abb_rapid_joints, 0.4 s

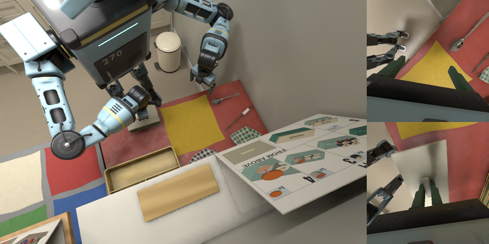R joints 90 26 -102 124 -108 89 31, 289 -96 78, -5 -12 -99, 94 -35 -1, 15. L joints 66 53 -59 124 70 -100 -18, 376 241 134, 1 -2 -100, 99 16 0, 110. Torso joints 484. Base. Camera 666 -180 964, -22 24 -94, 66 75 4
T_ROB_R: MoveAbsJ [90.0,26.2,-102.3,124.0,-108.0,88.9,31.0], vmax, fine, tool0;
T_ROB_R: g_MoveTo 15.0;
T_ROB_L: MoveAbsJ [65.6,53.0,-58.8,124.3,69.8,-99.7,-17.9], vmax, fine, tool0;
T_ROB_L: g_MoveTo 110.0;
Set_torso [484.0];
Set_base [0.0,0.0,0.0];

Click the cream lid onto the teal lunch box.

T_ROB_R: MoveAbsJ [89.7,26.2,-102.5,123.8,-108.3,88.7,30.8], vmax, fine, tool0;
T_ROB_R: g_MoveTo 28.0;
Set_base [-0.1,-0.1,0.0];
